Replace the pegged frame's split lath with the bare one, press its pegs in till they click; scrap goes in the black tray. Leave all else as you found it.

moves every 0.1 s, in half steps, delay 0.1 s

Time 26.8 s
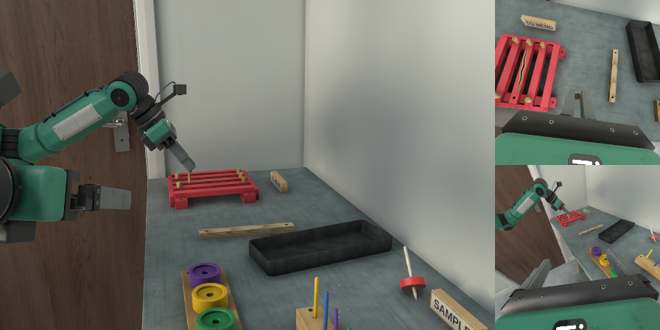C515 R450544375521537591598498479110e399569254 L470568492558581509516500401011e359564515

L531506395500502500500
L529518404500502500500
L524538421
L515554445
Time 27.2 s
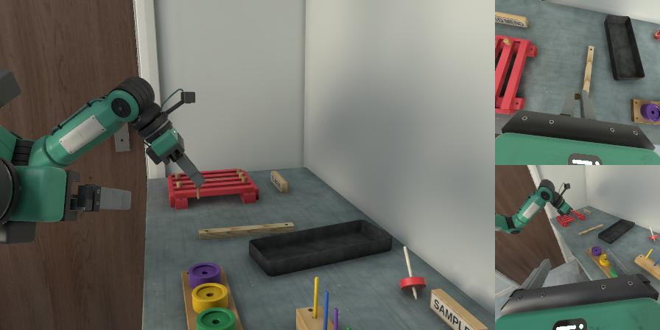C515 R450544375521537591598498479110e399569254 L477573472558581509515500401011e370569505

L505552473500500500500
L499534494
L497522499
L498510501
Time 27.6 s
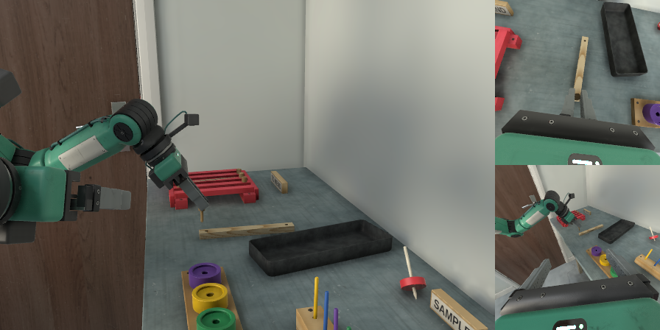C515 R450544375521537591598498479110e399569254 L478581469558581509515500401011e369572502

hold
hold
L498498501
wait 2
L498498504
hold
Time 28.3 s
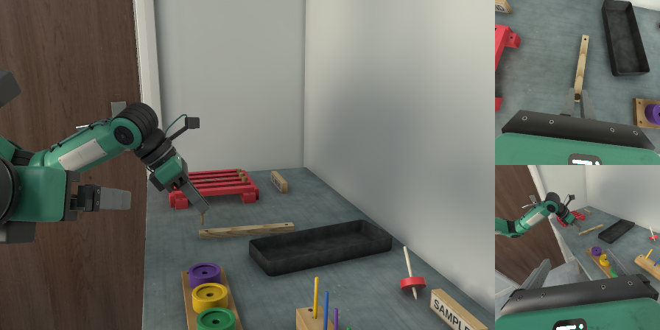C515 R450544375521537591598498479110e399569254 L478582469558581509515500401011e369572502

hold
hold
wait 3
L501504497
L504508495
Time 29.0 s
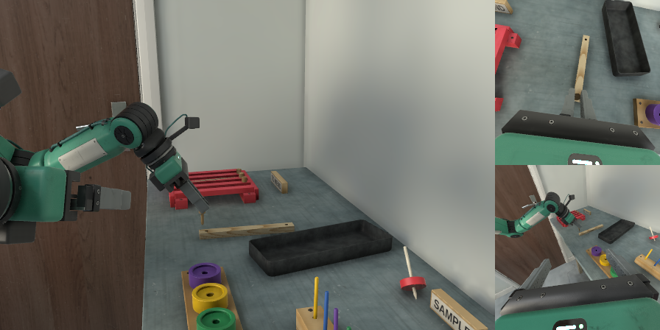C515 R450544375521537591598498479110e399569254 L478582469558581509515500401011e369573502

L506512494
L505512497
L507510500
L508510502
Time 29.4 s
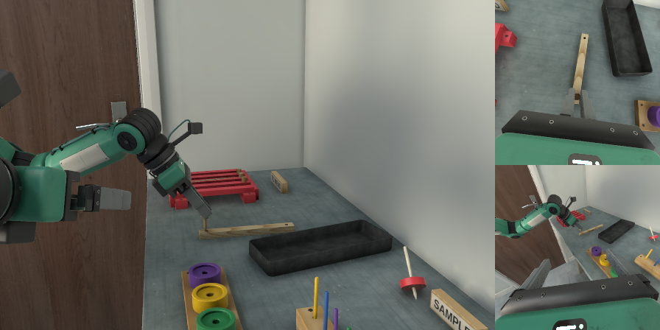C515 R450544375521537591598498479110e399569254 L480585468558581509515500401011e369573500

L503508501
L497508499
L496510500
L496512500
